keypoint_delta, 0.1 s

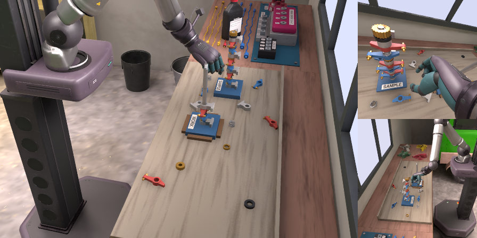R 127 708 1268, 25 93 28, 74 0 -67, 23, tips 15 20 124, 15 73 125, 6 44 74, -10 40 66, -22 39 60. Base. Camera 864, 0 59 81, 100 0 0

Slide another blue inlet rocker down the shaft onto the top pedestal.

R474544547508500498506500483t500500500i499501500m500500500r500500500l501500500 B500500500
